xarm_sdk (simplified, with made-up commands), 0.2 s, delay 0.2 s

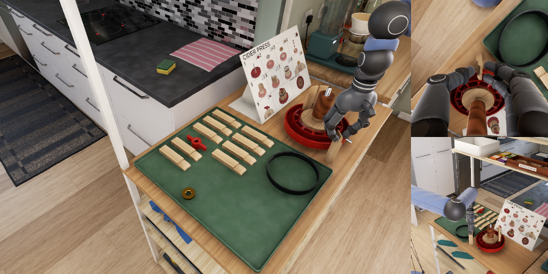R 596 -418 140, -1 0 -100, 53 85 -1, 17, tips 0 -21 177, 15 19 178, -15 19 178. Base. Camera 295 295 736, 61 -38 -69, -53 -85 -1
arm.set_servo_cartesian([595.6, -418.4, 139.7, -179.6, -0.3, 147.9])
arm.set_gripper_position(97)
arm.move_thumb(0.0, -20.9, 176.6)
arm.move_index(15.2, 19.0, 177.7)
arm.move_middle(-15.2, 19.0, 177.9)
base.move(0.0, 0.0, 0.0)

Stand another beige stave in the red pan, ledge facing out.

arm.set_servo_cartesian([595.1, -418.6, 135.1, -179.7, -0.2, 147.9])
arm.set_gripper_position(69)
arm.move_thumb(0.0, -16.9, 176.6)
arm.move_index(15.2, 16.0, 177.7)
arm.move_middle(-15.2, 15.0, 177.9)
